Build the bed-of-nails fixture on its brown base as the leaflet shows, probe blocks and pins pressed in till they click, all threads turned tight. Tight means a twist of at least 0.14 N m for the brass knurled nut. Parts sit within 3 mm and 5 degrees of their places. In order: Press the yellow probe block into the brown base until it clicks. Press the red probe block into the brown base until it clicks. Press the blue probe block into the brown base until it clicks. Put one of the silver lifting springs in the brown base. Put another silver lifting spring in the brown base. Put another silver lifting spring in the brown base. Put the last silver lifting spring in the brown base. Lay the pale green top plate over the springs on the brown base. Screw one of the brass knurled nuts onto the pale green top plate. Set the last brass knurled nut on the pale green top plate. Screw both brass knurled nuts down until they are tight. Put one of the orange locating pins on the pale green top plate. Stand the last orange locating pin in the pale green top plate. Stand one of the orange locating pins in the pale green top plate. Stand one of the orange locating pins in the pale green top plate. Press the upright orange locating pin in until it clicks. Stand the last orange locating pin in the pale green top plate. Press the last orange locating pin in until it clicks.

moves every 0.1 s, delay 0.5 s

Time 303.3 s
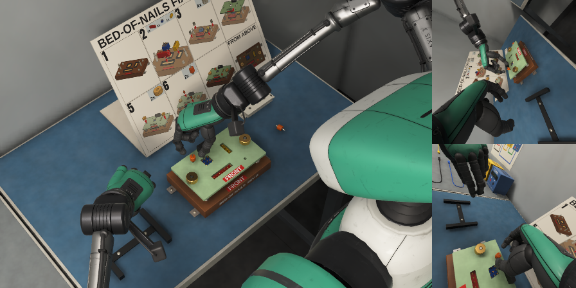C552 R483763455493599491401494508014t515526625i515567626m506544574r490540566l479539559e580672476 L454751414467590529445507417046t515483624i524422626m506422626r490460566l478461560e459715298

Re500503501
hold
hold
hold
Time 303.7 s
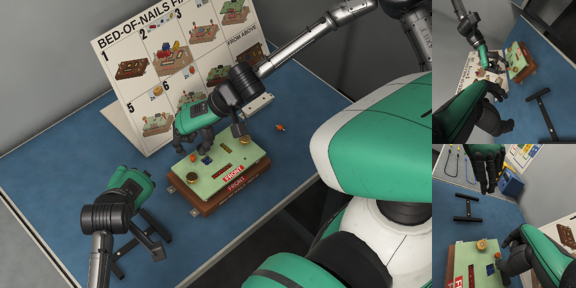C552 R483764454496600498400496494014t515526625i515567626m506544574r490540566l479539559e579673476 L454751414467590529445507417046t515483624i524422626m506422626r490460566l478461560e459715298

hold
hold
R500501500501500500500
R500503500
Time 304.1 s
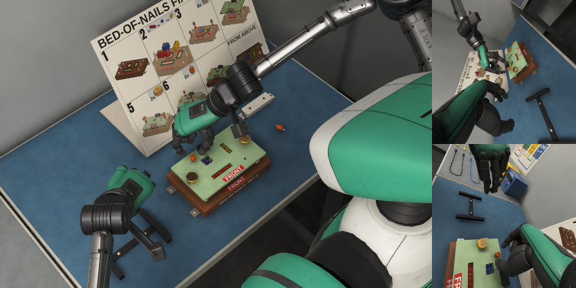C552 R483764454497600499400497492014t515526625i515567626m506544574r490540566l479539559e579674477 L454751414467590529445507417046t515483624i524422626m506422626r490460566l478461560e459715298

R501503500
R500502500
R500501500
hold
hold
